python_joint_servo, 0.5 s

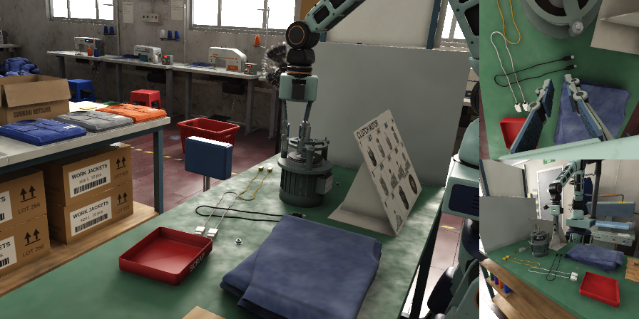R joints -27 26 -26 108 15 49 60, 488 50 221, 0 0 -100, -91 -40 0, 23. Torso joints 439. Base. Camera 64 1067 520, 48 -82 -31, -86 -51 5
arm.servo_j([-0.474, 0.454, -0.452, 1.885, 0.260, 0.860, 1.044])
arm.gripper.move(0.023)
torso.move(0.439)
base.move(0.000, 0.000, 0.000)

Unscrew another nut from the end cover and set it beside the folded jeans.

arm.servo_j([-0.484, 0.420, -0.560, 1.901, 0.283, 0.899, 1.316])
